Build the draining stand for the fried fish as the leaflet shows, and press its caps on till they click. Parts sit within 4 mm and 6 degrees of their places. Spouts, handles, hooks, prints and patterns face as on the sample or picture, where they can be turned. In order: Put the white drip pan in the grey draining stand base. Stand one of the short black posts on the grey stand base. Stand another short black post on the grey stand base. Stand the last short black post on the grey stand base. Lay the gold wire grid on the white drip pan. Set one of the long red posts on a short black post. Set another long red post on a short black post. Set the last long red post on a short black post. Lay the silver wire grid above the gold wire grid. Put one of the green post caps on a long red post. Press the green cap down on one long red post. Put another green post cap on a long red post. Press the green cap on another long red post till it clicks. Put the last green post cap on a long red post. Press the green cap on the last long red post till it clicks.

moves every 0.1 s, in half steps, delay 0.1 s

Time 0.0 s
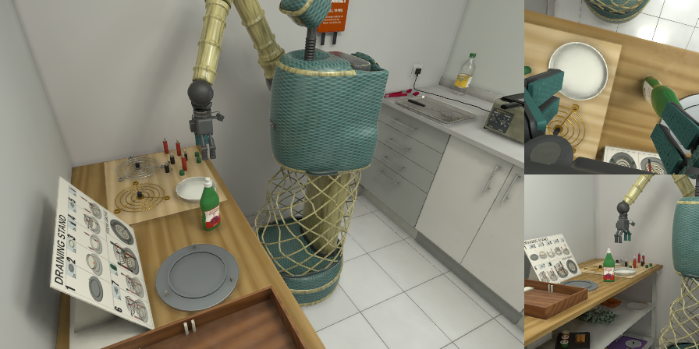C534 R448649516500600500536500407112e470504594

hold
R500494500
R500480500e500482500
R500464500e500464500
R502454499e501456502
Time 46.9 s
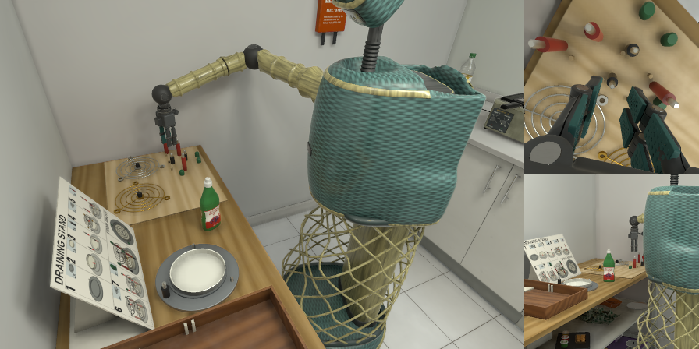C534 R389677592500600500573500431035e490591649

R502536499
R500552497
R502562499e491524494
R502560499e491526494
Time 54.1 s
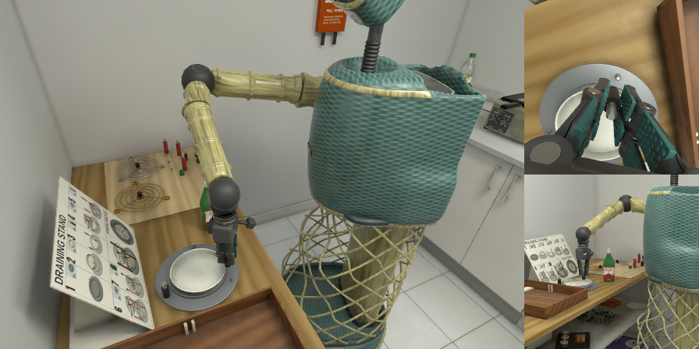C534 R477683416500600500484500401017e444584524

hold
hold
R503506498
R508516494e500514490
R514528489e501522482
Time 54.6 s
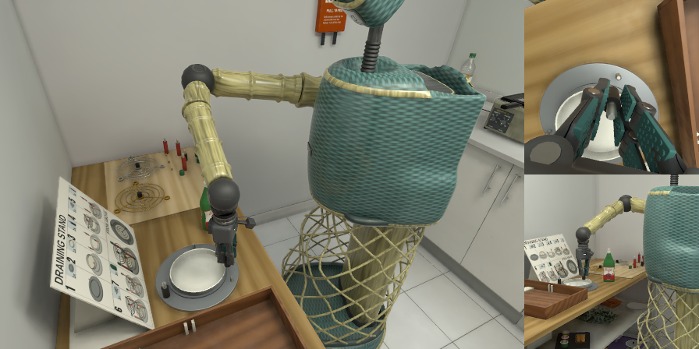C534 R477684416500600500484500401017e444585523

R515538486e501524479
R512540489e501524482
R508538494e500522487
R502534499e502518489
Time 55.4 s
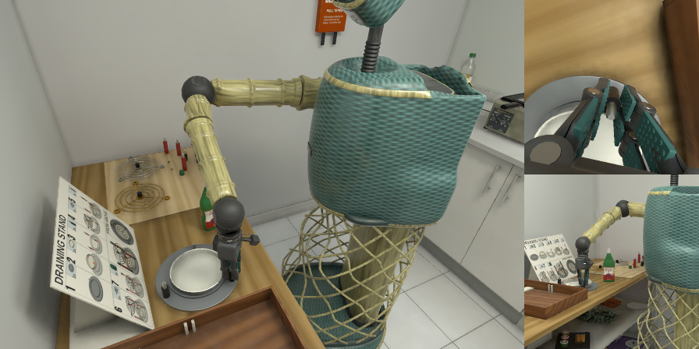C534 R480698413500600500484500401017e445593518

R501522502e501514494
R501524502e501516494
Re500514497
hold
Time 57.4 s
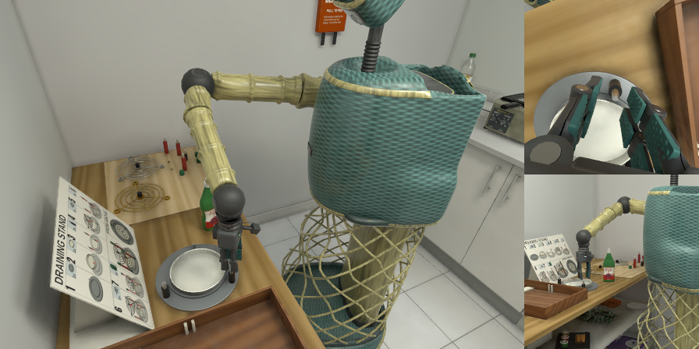C534 R480685416500600500483500401035e444587521

R513452586e493466583
R513462600e494468598
R513472603e498470597
R511478607e504474598
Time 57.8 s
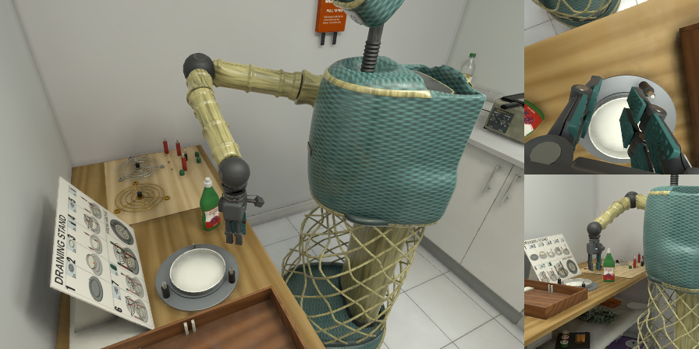C534 R483675435500600499483499401035e443578538

R508482610e507478605
R504488610e511484610
R501490610e516484611
R499492611e521490617
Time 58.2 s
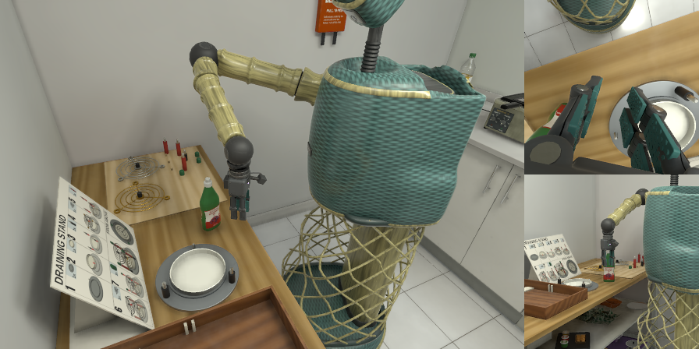C534 R484672459500600499483499401035e445573561

R496496611e528492619
R489498611e536492621
R484498611e543500623
R480500609e550502622
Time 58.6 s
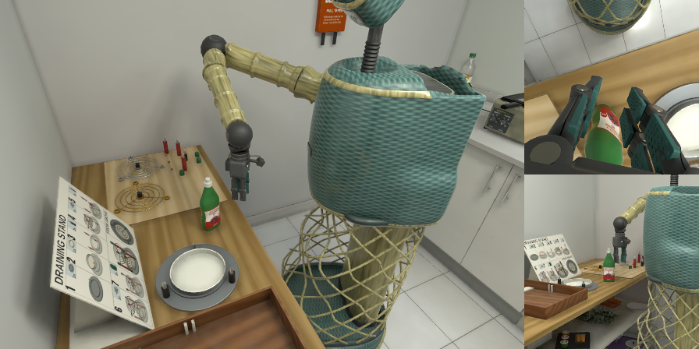C534 R483670483500600499483499401035e451571588

R474504608e559504624
R467504608e568508622
R463504606e573510616
R459506604e577514607
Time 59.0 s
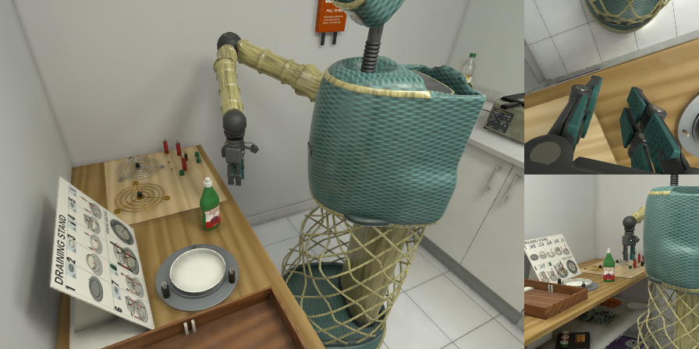C534 R477671507500600499483499401035e464573616

R455508602e579518601
R451508598e578520589
R447508598e578520579
R441508595e572520568
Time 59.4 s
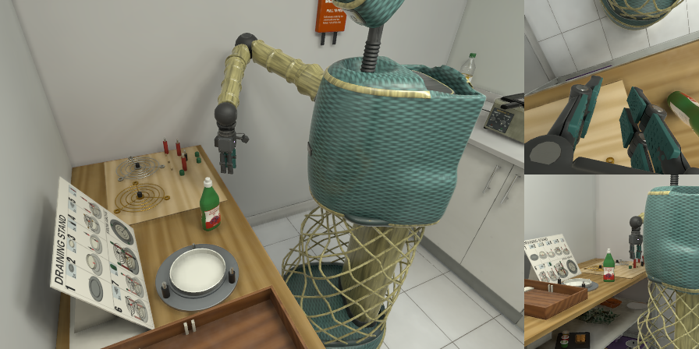C534 R467672529500600499483499401035e482577639

R439510592e564520554
R435510590e558518546
R431508588e551518541
R429506584e540516530
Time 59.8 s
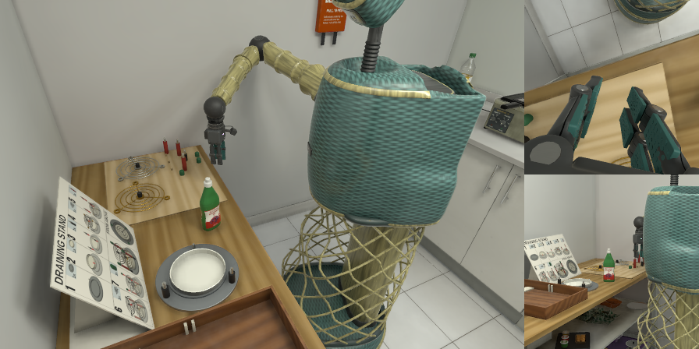C534 R453674549501600499483499401035e498581653

R426508584e531514521
R422506582e524510515
R419504579e513508508
R420504576
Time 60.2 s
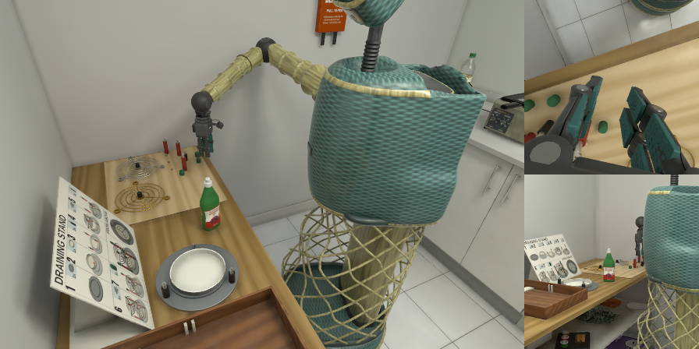C534 R437676567501600499483499401035e505584659

R420504576
R420502573
R420502571e487504492
R426504568e488508494
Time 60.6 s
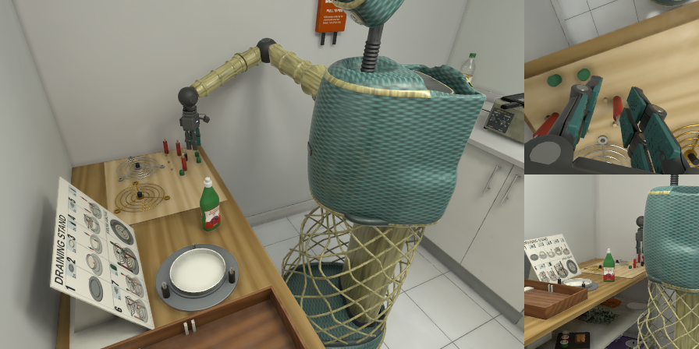C534 R419676584501600499483499401035e506585659

R436504564
R450502556
R464502545
R479504529
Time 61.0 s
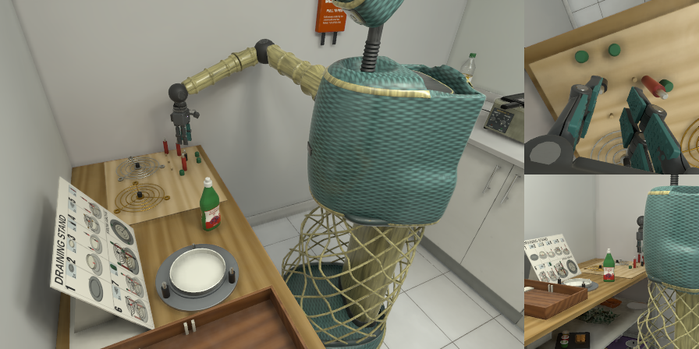C534 R406677597501600499483499401035e504586658

R488502517
R496500508
hold
hold
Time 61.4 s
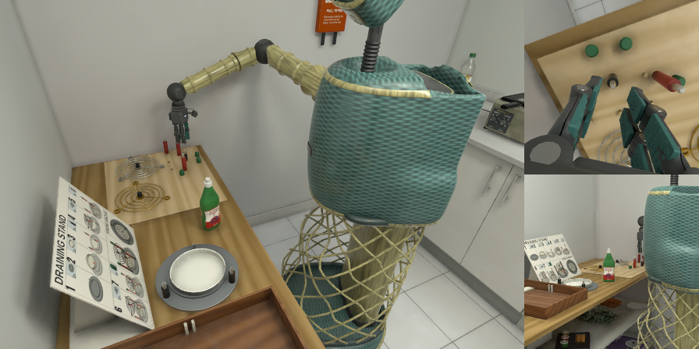C534 R404678601500600499483500401035e503586658

hold
hold
hold
R500498497
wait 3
R500508497
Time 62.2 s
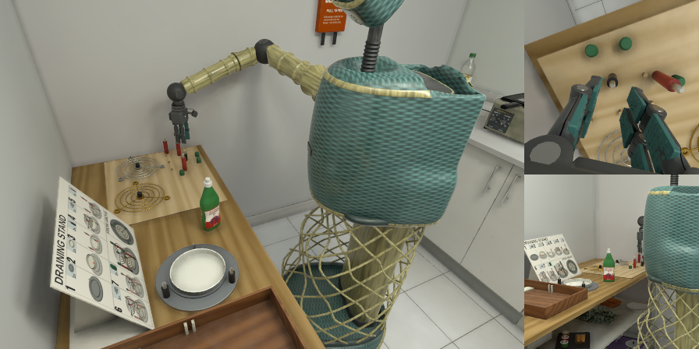C534 R404678601500600500483500401035e503586657

R501518494
R501536494e493514498
R500550497e489520496
R502560499e489522496
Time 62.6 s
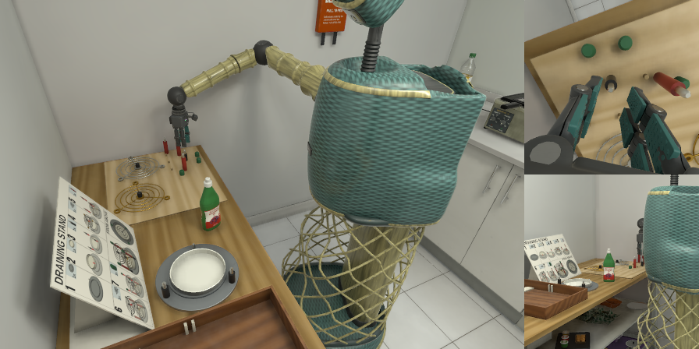C534 R404684600500600500483500401035e502587657

R500560500
R502554499
R502540499
R502526499
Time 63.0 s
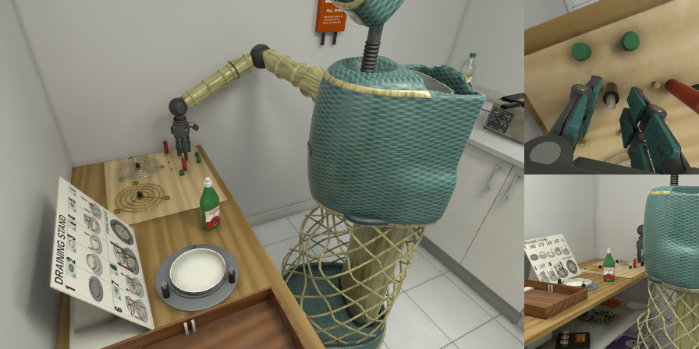C534 R404696600501600500483500401035e499591655

R502516499
hold
hold
R499498498500498500465
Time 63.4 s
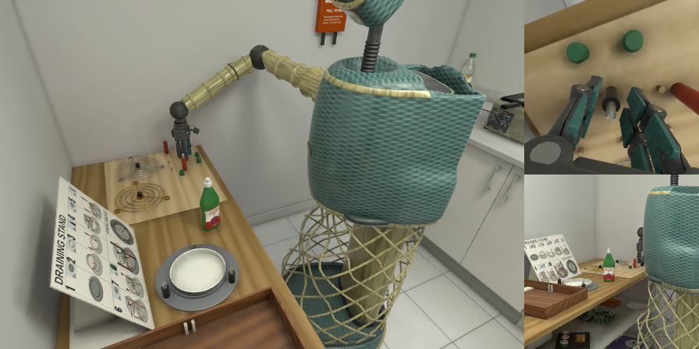C534 R404699600500600500483500401035e498592655

hold
hold
R502500499
hold
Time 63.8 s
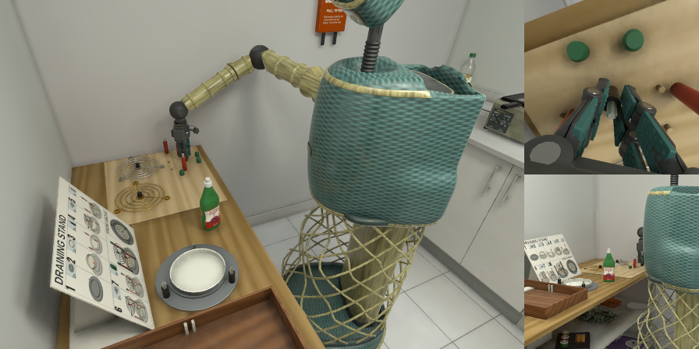C534 R404699600500600500484500401018e498592655

hold
R502490499
R502476499
R499454498
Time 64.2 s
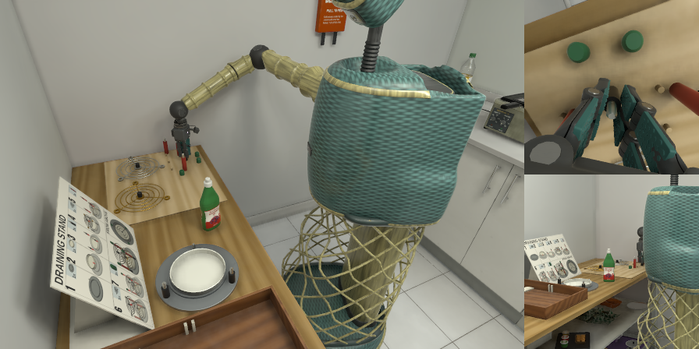C534 R404698600500600500484500401017e498592655

R499434498e513486508
R500428500e517486509
R502430499e516482508
R502444493e511482504
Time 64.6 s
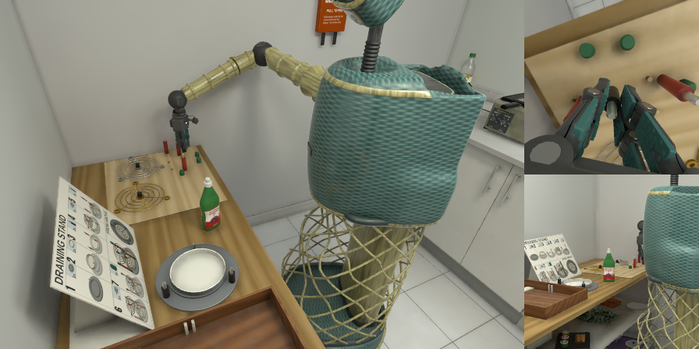C534 R404685600500600500484500401017e502589657

R503456488e507486502
R511468469e498488497
R517470447e492488493
R523470425500492500500e487486490
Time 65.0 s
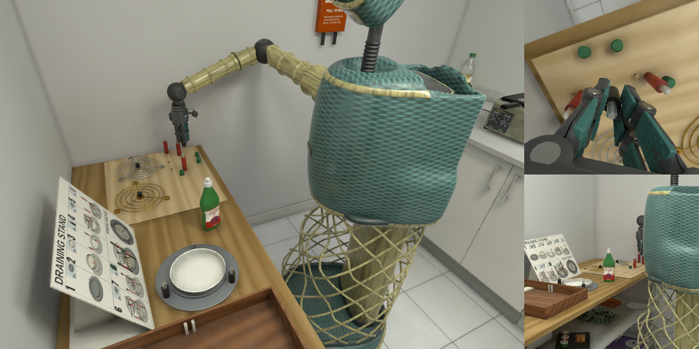C534 R406676595500600500484500401017e503585657

R527466409500484500500e481480485
R527466404500478500500e474478479
R525472403499472498500e468482474
R521478409499466498500e467482473
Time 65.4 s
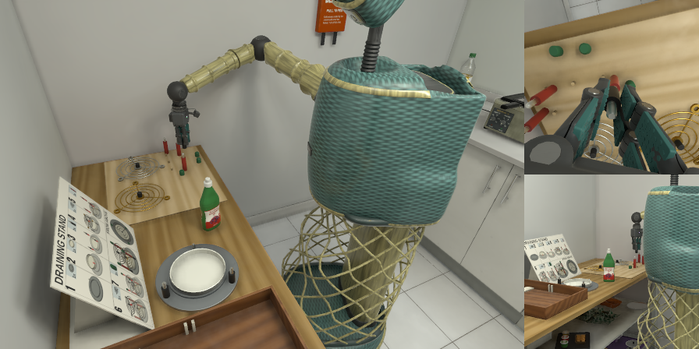C534 R411669576500600500498500400017e499581654

R516482415500464500500e465482471
R515486418500464500500e464484469
R512490420499464498500e461488465
R509494420499464498500e458490461
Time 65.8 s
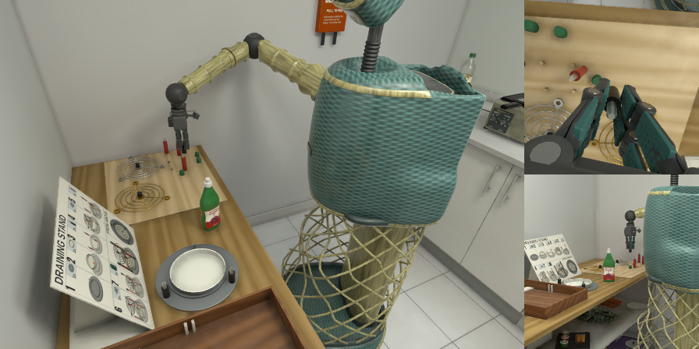C534 R415665557500600500525500403017e491577647

R507496417500464500500e456490458
R505496418498466501500e456492455
R505498418498464501500e456490453
R505502418499464498500e454494450
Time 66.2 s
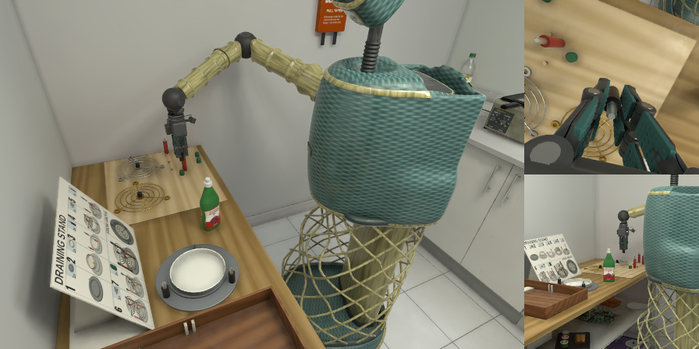C534 R417664540500600500550500413017e481575637

R504504419499464498500e453496445
R502506420500464500500e456498445
R504506419498464501500e456502443
R505506418498464501500e459506446
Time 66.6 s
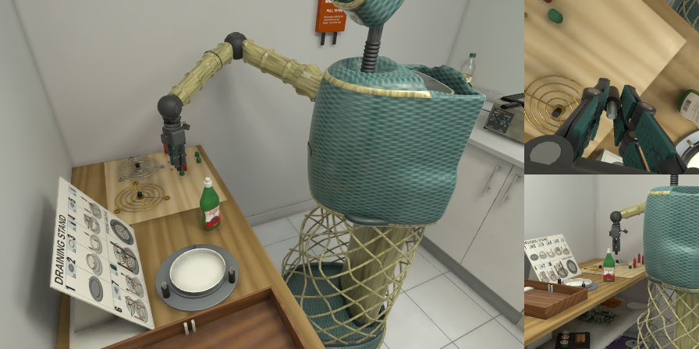C534 R417666522501600501572500431017e471574625

R505508418498464501500e460506445
R505510421500464500500e461502439
R507510420500464500500e463504438
R509508420498466501500e466506438
